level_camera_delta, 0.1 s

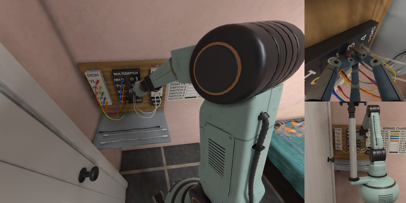R -121 427 549, -51 66 55, -30 46 -83, 0, tips 0 -1 142, 9 3 146, -8 4 146. Base. Head -25 43. Camera 1544, 0 69 73, 100 0 0

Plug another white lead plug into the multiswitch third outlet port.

R498500512502502500539t500521484i464481467m536479465 B500500500
